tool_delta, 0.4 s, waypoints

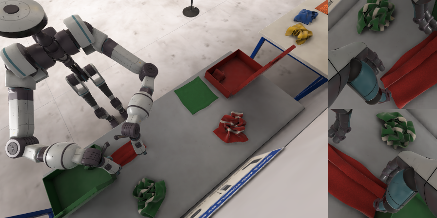R -414 1080 118, -26 92 28, 64 38 -67, 56, tips 21 20 154, 30 96 154, 6 96 154. L -253 1080 236, -17 93 33, -44 -38 82, 55, tips 22 -20 153, 30 -96 155, 6 -96 154. Base. Camera 1988, -6 90 42, 100 7 0

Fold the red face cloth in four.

R500496490500500501501t500500500i500500501m500500501 L500504490500500500501t500500500i500500499m500500500 B500500500
